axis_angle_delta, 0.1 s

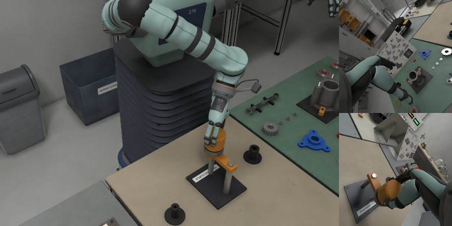R 554 -171 187, 0 1 -100, 50 -87 -1, 50, tips 12 9 104, 18 71 106, 4 72 105. L 372 390 350, 0 0 -100, -100 0 0, 81, tips 13 10 103, 18 -89 104, 3 -90 105. Base. Camera 1123 -684 925, -64 40 -66, 53 85 1

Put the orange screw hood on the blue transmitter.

right position: 0.1 -0.1 -0.1; rotation: -0.02 0.01 -1.00 26.0; gripper: 3.5; thumb: 0.4 3.2 -0.8; index: -0.1 -2.1 -0.3; middle: 0.0 -1.1 -0.2
left position: 0.0 0.0 0.0; rotation: -0.95 0.18 -0.25 0.1
